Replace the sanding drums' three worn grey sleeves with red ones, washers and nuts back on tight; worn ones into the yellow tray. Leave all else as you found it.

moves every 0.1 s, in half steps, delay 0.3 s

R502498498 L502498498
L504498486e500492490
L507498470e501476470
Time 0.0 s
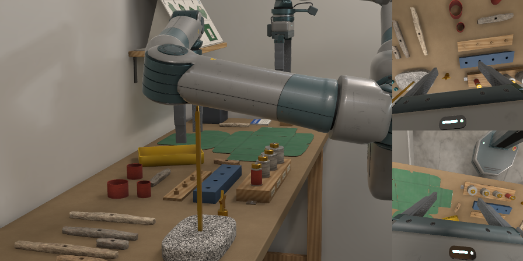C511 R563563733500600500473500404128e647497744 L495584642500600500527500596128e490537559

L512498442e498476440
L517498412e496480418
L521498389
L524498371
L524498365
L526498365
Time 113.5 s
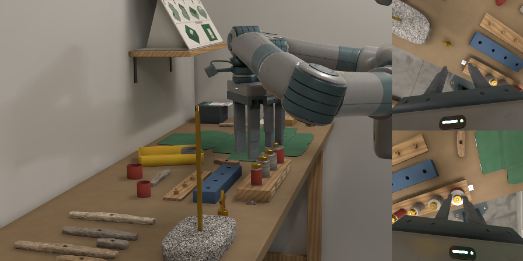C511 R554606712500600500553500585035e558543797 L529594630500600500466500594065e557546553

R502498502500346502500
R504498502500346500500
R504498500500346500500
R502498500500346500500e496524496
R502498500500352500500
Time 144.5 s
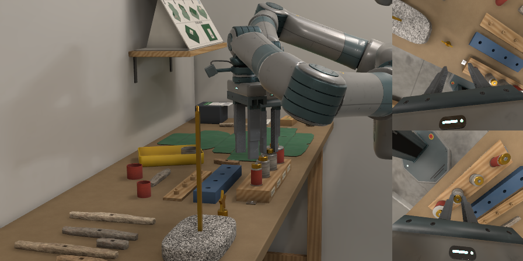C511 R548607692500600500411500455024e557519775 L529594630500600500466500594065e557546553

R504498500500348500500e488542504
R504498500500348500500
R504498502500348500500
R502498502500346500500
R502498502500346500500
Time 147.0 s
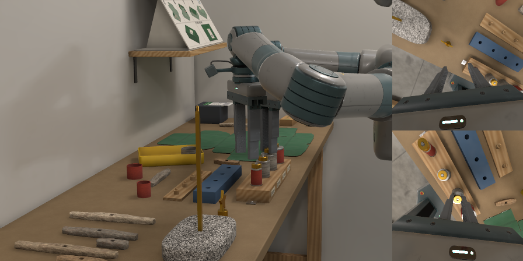C511 R548606692500600500428500569024e550551776 L529594630500600500466500594065e556547553

hold
hold
R504498500500506500500
R504498500500544500500
R504498500500588500500
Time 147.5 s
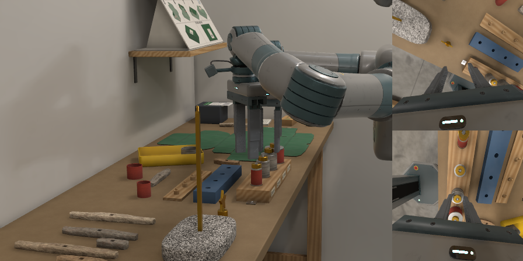C511 R548606693500600500405500533035e550552776 L529594630500600500466500594065e556547553

R502498500500624502500
R502498502500644502500e502478502
R502498502500650500500
R502498502500652500500
R502498502500654500500
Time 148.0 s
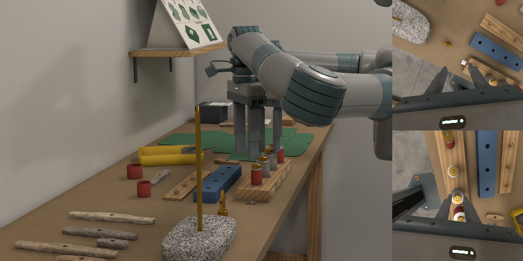C511 R548606692500600500421500562035e550551776 L529594630500600500466500594065e557547553

R502498500500654500500e502478500
R502498500500654500500
R502498500500654500500
R502500502500654500500e504474502
R502498502500654500500
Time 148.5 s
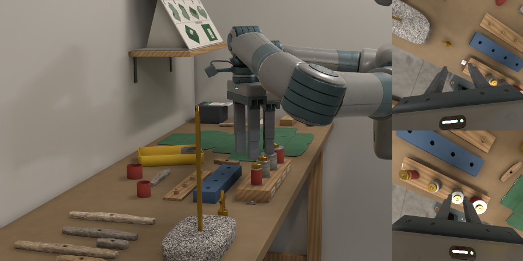C511 R548606692500600500519500598035e551546777 L529594630500600500466500594065e557546553

R504498502500654500500
R504498500500654500500
R504498500500654502500
R502498500500654502500e506466498
R502498500500654500500
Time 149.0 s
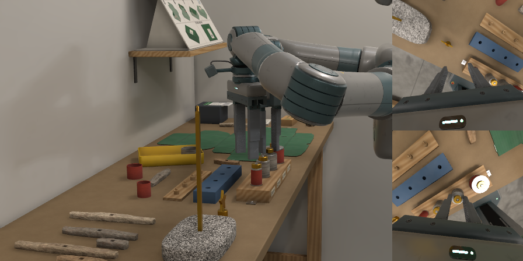C511 R548606692500600500593500537035e552541777 L529594630500600500466500594065e557546553

R502498502500654500500
R502498502498654500500
R502498502500654500500
R502498502500654500500e508464496
R502498502500654500500
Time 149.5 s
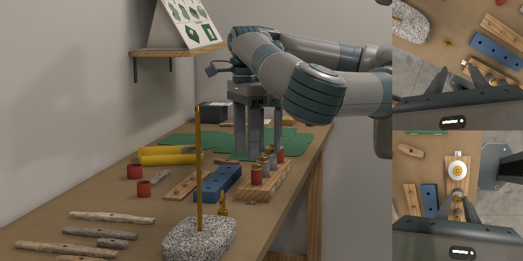C511 R548606692500600500586500449035e552536777 L529594630500600500466500594065e557546553

R502498500500654500500
R502498500498654500500
R504498500498654500500e512458492
R504498502498654500500
R502498502500654500500
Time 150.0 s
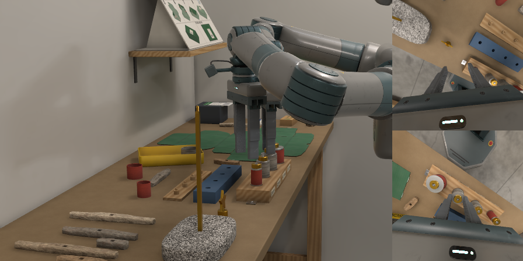C511 R548606692500600500493500400035e554527776 L529594630500600500466500594065e557546553

R502498502500646500500
R502498500500610500500
hold
R504498502500530500500
R502498502
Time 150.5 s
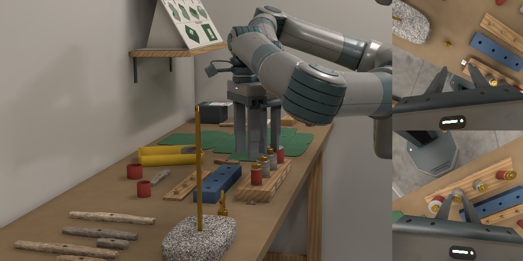C511 R548606692500600500418500443035e557521775 L529594630500600500466500594065e557546553

hold
hold
R502498500500500500465
hold
hold
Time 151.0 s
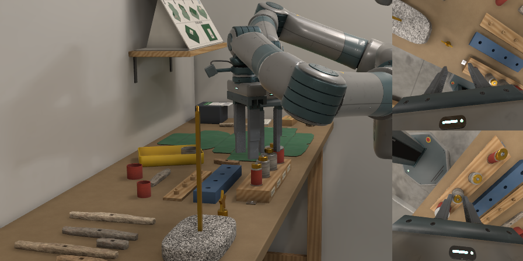C511 R548606692500600500405500469035e557518774 L529594630500600500466500594065e557546553

hold
R502498502500492502500
R502498502500456502500
R502498502500412500500
R502498502500376500500e488538510
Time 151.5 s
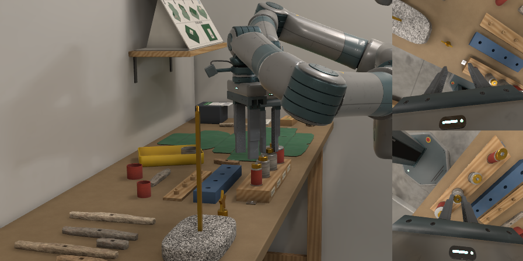C511 R548606692500600500405500469025e557518774 L529594630500600500466500594065e557546553

R502498500500358500500
R502498500500352500500
R504498500500348500500
R504498500500348500500
R504498502500346500500e490540508
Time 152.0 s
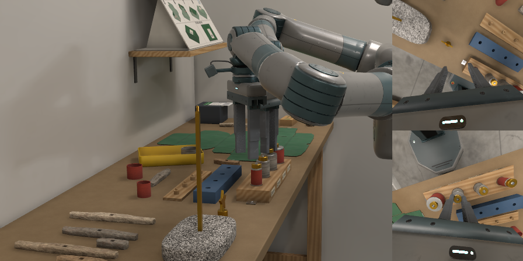C511 R548606692500600500449500414025e555524776 L529594630500600500466500594065e557546553

R504498502500348500500
R504498502500348500500
R502498502500348500500
R502498502500346500500
R502498502500346500500
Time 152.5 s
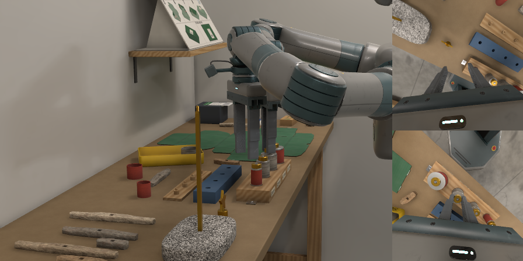C511 R548606692500600500544500410025e553532777 L529594630500600500466500594065e557546553

R502498502500346500500e494528498
R502498502502348500500
R502498502502348500500
R504498502502348500500
R504498502500348500500
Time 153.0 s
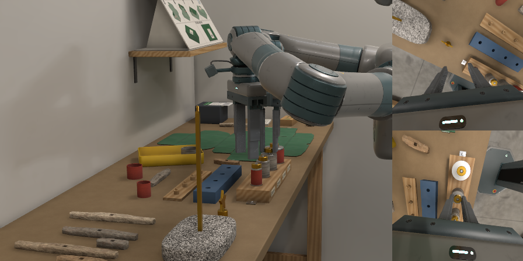C511 R548606692500600500599500489025e552539777 L529594630500600500466500594065e557546553

R502498502500346500500
R502498502500346500500
R502498502500346500500e496522496
R502498502500348500500
R502498502500348500500
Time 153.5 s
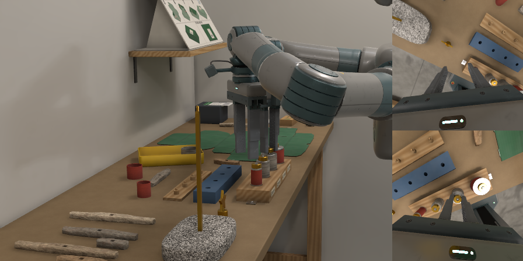C511 R548606692500600500563500578025e551544777 L529594630500600500466500594065e557547553

R502498502500348500500
R502498502500346502500
R502498502500346502500
R502498502500346502500
R502498502500354500500
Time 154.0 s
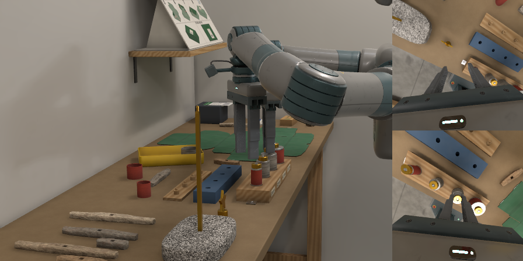C511 R548606692500600500469500595025e550549777 L529594630500600500466500594065e557546553

R502498502500386500500
R502498500500424500510
hold
hold
hold
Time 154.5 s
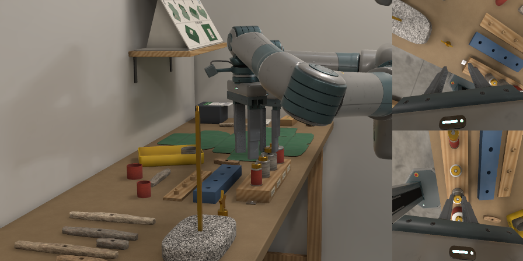C511 R548606692500600500409501543025e550552776 L529594630500600500466500594065e557546553

R502498502500506500500
R502498502500544500500e502488502
R502498502500588500500
R502498502500624500500
R504498502500644500500
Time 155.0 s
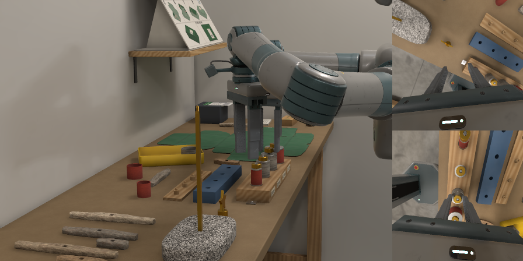C511 R548606692500600500407501536035e550552776 L529594630500600500466500594065e557546553

R504498502500650500500
R504498500500654500500
R502498500500654500500
R502498500500654500500
R502498502500654500500
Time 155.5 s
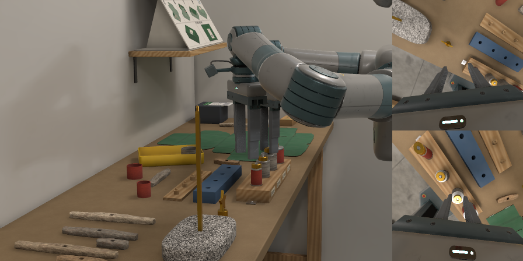C511 R548606692500600500459500591035e550549777 L529594630500600500466500594065e556547553

R502498502500654500500
R502498502500654500500e504468500
R504498500500654500500
R504498500500654500500
R502498500500654500500
